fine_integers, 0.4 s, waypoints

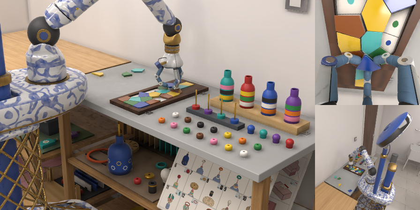R 529 -170 24, -1 0 -100, 36 93 -1, 32, tips 0 -25 132, 20 11 132, -20 11 132. Base. Camera -849 -1551 708, 64 68 -36, 73 -69 0
52871,-17010,2375,-5808,-30804,61,3150,0,-2468,13211,2040,1127,13222,-2036,1125,13194,0,0,0

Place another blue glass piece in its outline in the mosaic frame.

53710,-16702,2175,-4585,-31077,57,1653,0,-2385,13165,1809,1003,13119,-1838,1015,13069,30,48,-4
